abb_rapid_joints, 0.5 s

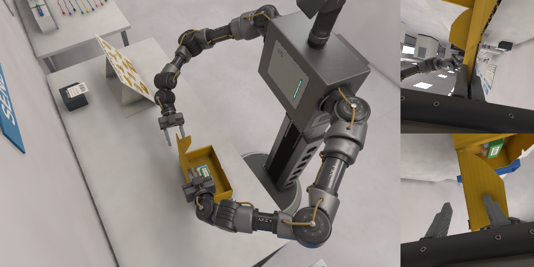R joints 54 37 -72 83 -35 24 43, 559 -77 181, 8 92 -38, -100 8 -1, 55. L joints 76 44 -92 86 -27 40 55, 572 133 283, -3 -93 -38, 100 -3 -1, 2. Torso joints 903. Base. Camera 722 588 1289, -21 -50 -84, -92 38 0
T_ROB_R: MoveAbsJ [53.6,36.7,-72.2,83.3,-34.9,24.2,42.7], vmax, fine, tool0;
T_ROB_R: g_MoveTo 55.4;
T_ROB_L: MoveAbsJ [75.8,44.4,-92.1,86.3,-26.9,40.3,55.4], vmax, fine, tool0;
T_ROB_L: g_MoveTo 2.3;
Set_torso [903.3];
Set_base [0.0,0.0,0.0];

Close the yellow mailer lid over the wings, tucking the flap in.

T_ROB_R: MoveAbsJ [57.0,29.0,-75.6,77.0,-35.8,26.2,42.2], vmax, fine, tool0;
T_ROB_R: g_MoveTo 15.8;
T_ROB_L: MoveAbsJ [75.4,44.5,-91.6,86.8,-26.3,39.1,56.0], vmax, fine, tool0;
T_ROB_L: g_MoveTo 0.0;
Set_base [0.1,0.0,0.0];
